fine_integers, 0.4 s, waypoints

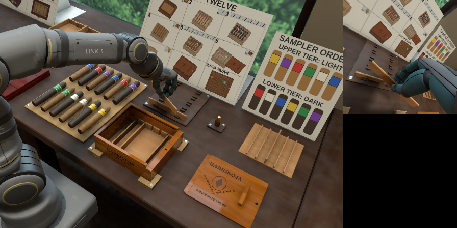R 465 -106 96, 1 0 -100, 89 -45 1, 0, tips 13 33 104, 20 45 105, 6 45 105. Base. Camera -89 -425 656, 63 33 -71, 53 -85 8
46506,-10648,9575,26705,16437,73,0,1258,3279,10404,1998,4492,10539,603,4508,10508,0,0,0

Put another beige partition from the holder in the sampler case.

34632,-11235,9357,30151,8771,-93,0,1363,4219,10081,1870,3955,10340,522,3947,10239,3,-2,1
